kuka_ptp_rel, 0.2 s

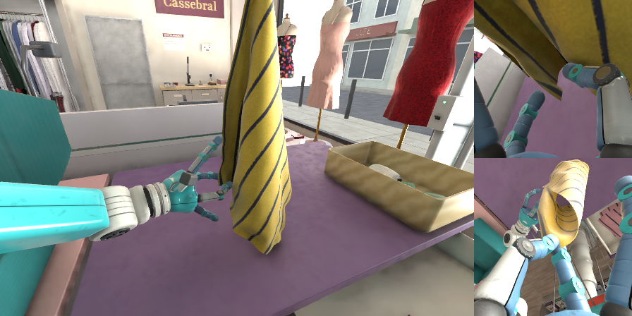R joints 100 56 -62 82 100 -107 -133, 505 -233 1289, 13 0 -99, -99 -6 -13, 0, tips 0 -2 123, 75 0 121, 0 5 127, -75 0 122. L joints 67 -5 -107 23 47 44 131, 533 -175 937, 22 -97 -8, -98 -22 -1, 30, tips 0 22 123, 97 0 108, 0 -21 123, -96 0 109. Torso joints 541. Base. Head -25 24. Camera 160 -40 1170, 83 -39 -41, -42 -91 0

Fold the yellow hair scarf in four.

R: PTP_REL {A1 -0.08, A2 0.16, A3 0.04, A4 0.15, A5 0.03, A6 0.04, A7 -0.01}
L: PTP_REL {A1 -0.16, A2 -0.27, A3 0.30, A4 -0.50, A5 -0.60, A6 0.05, A7 0.30}
L: GRIP(29.9)
